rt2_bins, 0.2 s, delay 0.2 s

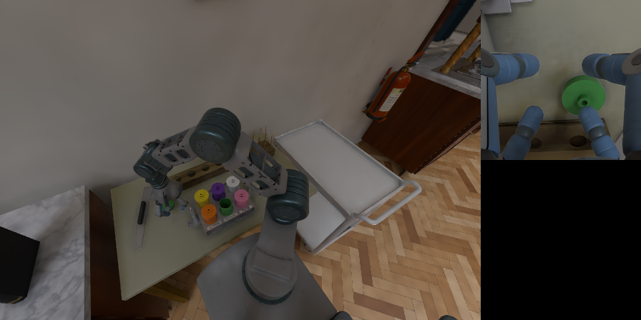R 464 191 48, 0 0 -100, 76 65 0, 64, tips 0 -42 157, 41 0 157, 0 42 157, -41 0 157. Base. Camera 7 125 752, 57 -32 -76, -49 -87 0

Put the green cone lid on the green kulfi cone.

0 125 130 126 128 128 128 152 128 128 128 128 128 128 128 128 128 128 128 128 128 128 128
